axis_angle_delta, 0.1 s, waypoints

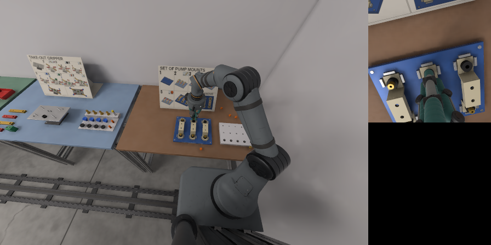R 507 149 911, 0 0 -100, 50 -87 0, 12. Base. Head 5 56. Camera 11 175 1584, 56 5 -83, 9 -100 0

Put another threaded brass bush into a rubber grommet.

position: -0.2 0.2 -0.3; rotation: -0.79 0.59 -0.17 0.2; gripper: 0.0
base: 0.0 0.0 0.0
head: -0.5 0.0
